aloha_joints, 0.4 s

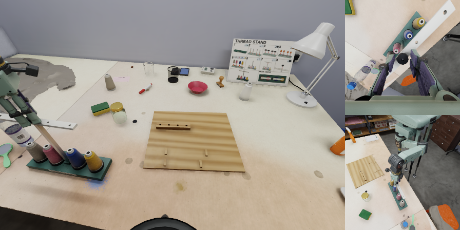R joints -84 113 79 78 69 105 69, 638 363 1036, 0 0 -100, -93 -38 0, 38. Torso joints 611. Base. Camera 238 -12 1347, 73 -11 -67, -15 -99 0
[-1.466, 1.973, 1.373, 1.359, 1.209, 1.833, 1.203, 0.32, 0.611, 0.000, 0.000, 0.000]

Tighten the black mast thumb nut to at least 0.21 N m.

[-1.468, 1.974, 1.375, 1.359, 1.206, 1.830, 0.340, 0.32, 0.611, 0.000, 0.000, 0.000]
